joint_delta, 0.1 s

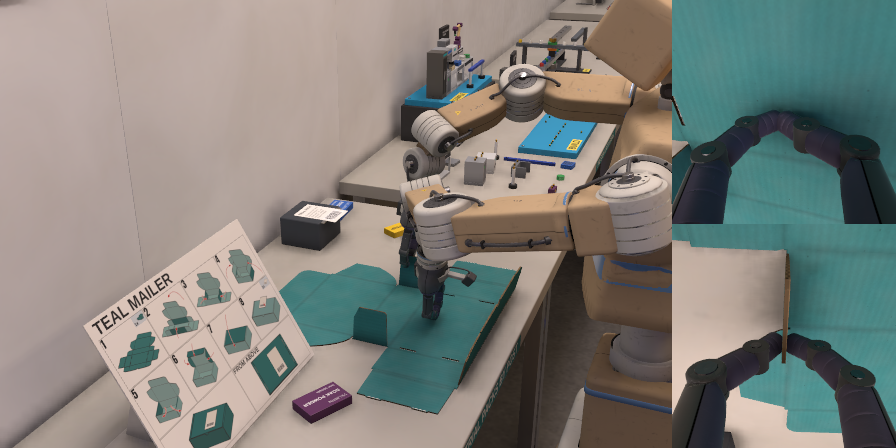R joints 97 -2 -121 55 -62 15 61, 518 -127 867, 15 0 -99, -1 100 0, 0, tips 0 -8 146, 0 7 147. L joints 76 -1 -90 65 -68 -10 63, 414 -12 816, 5 -27 -96, -1 96 -27, 0, tips 0 2 142, 0 -7 146. Torso joints 502. Base. Camera -67 1374 1662, 41 -82 -40, -90 -44 -3

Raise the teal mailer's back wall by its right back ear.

R503506505515497493506500t500524486i500466476 L493494490488506497493500t500482489i500535477 B500500500
